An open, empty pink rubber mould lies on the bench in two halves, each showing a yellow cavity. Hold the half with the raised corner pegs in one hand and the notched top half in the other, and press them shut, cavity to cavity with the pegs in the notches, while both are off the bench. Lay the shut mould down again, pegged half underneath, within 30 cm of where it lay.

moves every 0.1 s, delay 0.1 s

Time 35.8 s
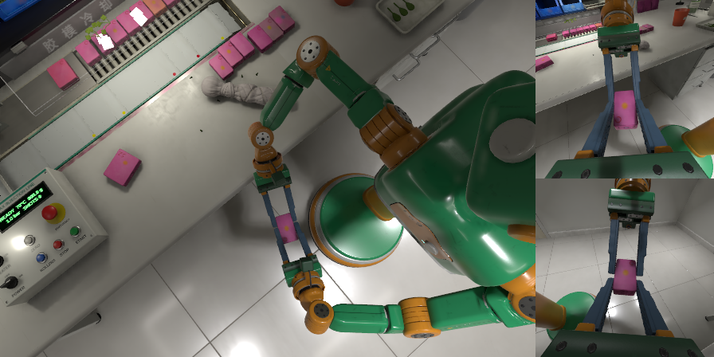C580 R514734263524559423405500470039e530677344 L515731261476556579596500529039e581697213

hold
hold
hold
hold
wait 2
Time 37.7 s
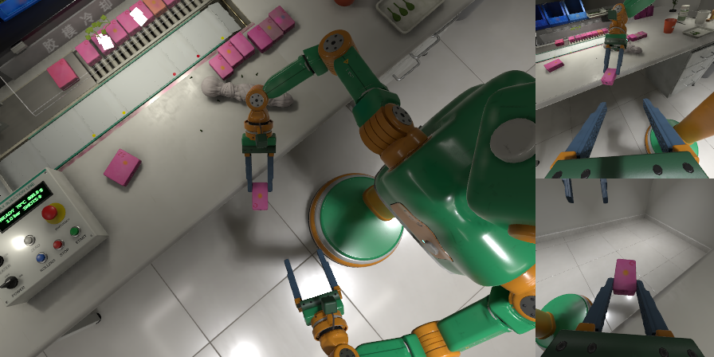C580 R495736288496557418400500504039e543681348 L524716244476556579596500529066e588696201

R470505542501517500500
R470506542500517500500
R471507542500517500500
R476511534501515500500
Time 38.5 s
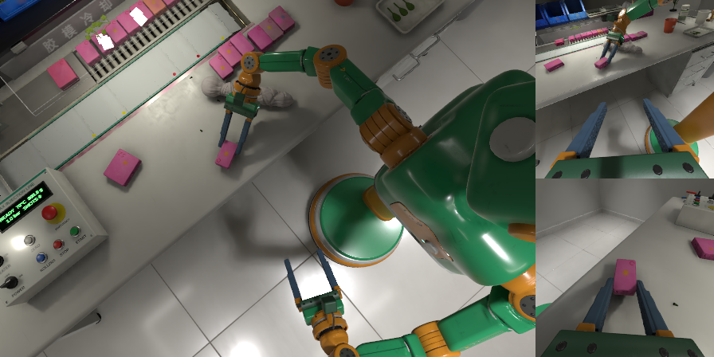C580 R476745313469557424408501538039e538687343 L524716244476556579596500529066e588695201

hold
hold
R501500500
R501503499
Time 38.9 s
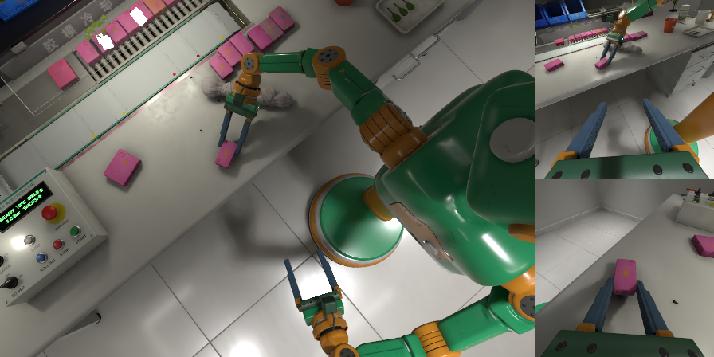C580 R476745313469558424408501538039e538687343 L524716244476556579596500529066e588695201

R501504499
R502504500
R502503500
R502503500
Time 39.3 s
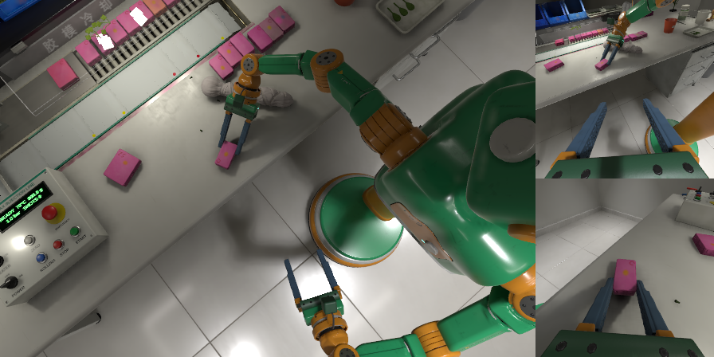C580 R476746313469558424408501538039e537688342 L524716244476556579596500529066e588695201

R502499500
hold
hold
R501499499
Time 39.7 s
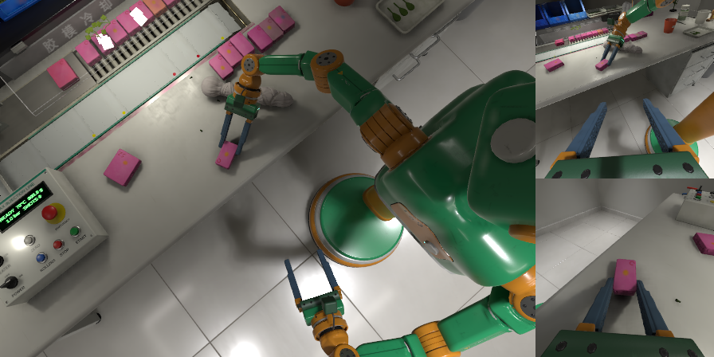C580 R476747313469558424408501538039e537688342 L524716244476556579596500529066e588695201

hold
hold
R501499500500500501523
hold
hold
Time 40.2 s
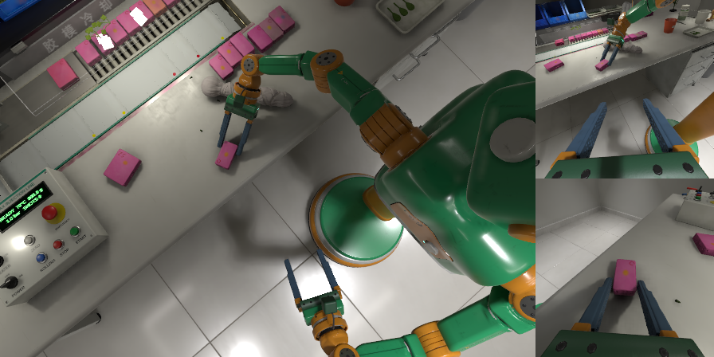C580 R476746313469557424408500538062e537688342 L524716244476556579596500529066e588695201

hold
R502498500
R502490502
R503480504
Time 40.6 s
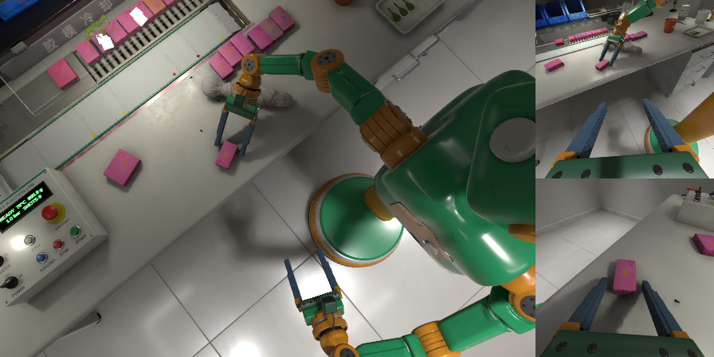C580 R476744313469558424408500538062e538687343 L524716244476556579596500529066e588695201

R506469509
R508461512
R510458516e515487511
R510460518e513494506
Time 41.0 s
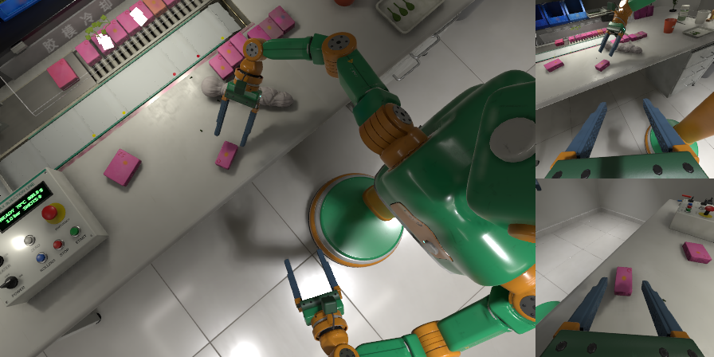C580 R479730318469558425408500538062e544680349 L524716244476556579596500529066e588695201

R509468517e509499502
R507477512e503501500
R504487506499500500500
hold
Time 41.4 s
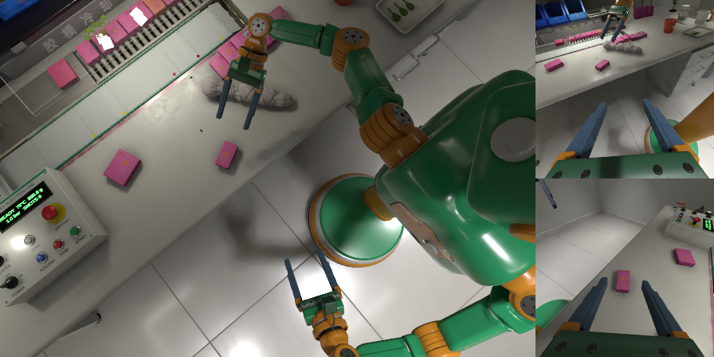C580 R481720324469558425408500539062e547680350 L524716244476556579596500529066e587695201

hold
hold
hold
hold
